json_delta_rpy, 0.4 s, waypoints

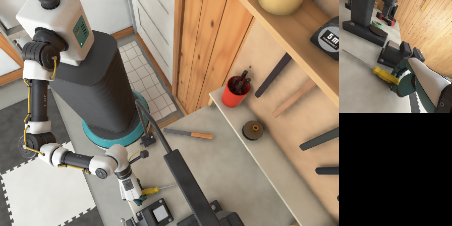R 499 -533 18, 23 -8 -97, 53 -83 20, 18, tips 15 29 124, 25 61 126, 5 61 125, -10 41 57, -22 41 52. Camera 620 -548 1000, -10 37 -92, 96 28 0

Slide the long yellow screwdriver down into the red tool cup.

{"arm": {"position": {"x": -2.6, "y": 1.3, "z": 25.6}, "rotation": {"roll": 0.1, "pitch": 0.1, "yaw": 0.1}, "grip": 0.03, "thumb": {"thumb_x": 2.1, "thumb_y": 28.9, "thumb_z": -11.0}, "index": {"index_x": -3.1, "index_y": -16.7, "index_z": -7.1}, "middle": {"middle_x": -0.1, "middle_y": -14.7, "middle_z": -6.9}, "ring": {"ring_x": 0.0, "ring_y": 2.0, "ring_z": -1.0}, "little": {"little_x": 0.4, "little_y": 0.2, "little_z": -0.3}}}
